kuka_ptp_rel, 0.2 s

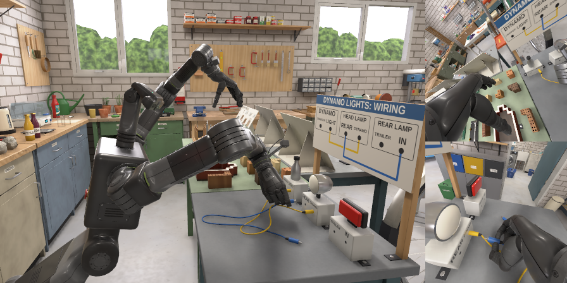R joints 139 29 -127 97 -93 102 -5, 577 -284 60, 45 -15 -88, -36 -93 -2, 1, tips 18 34 106, 19 57 107, 7 45 63, -10 41 57, -22 41 51. L joints 154 18 -87 71 100 -101 54, 500 65 367, 0 0 -100, -100 0 0, 96, tips 15 12 123, 21 -106 124, 4 -106 125, -13 -107 122, -28 -104 102. Torso joints 140. Base. Camera 52 -1004 468, 33 92 -22, 94 -34 0

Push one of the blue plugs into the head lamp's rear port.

R: PTP_REL {A1 -2.33, A2 -2.20, A3 0.89, A4 -2.29, A5 -0.65, A6 -1.98, A7 -6.04}
R: GRIP(0.0)
L: PTP_REL {A1 0.00, A2 0.02, A3 0.01, A4 0.11, A5 0.01, A6 0.00, A7 0.09}
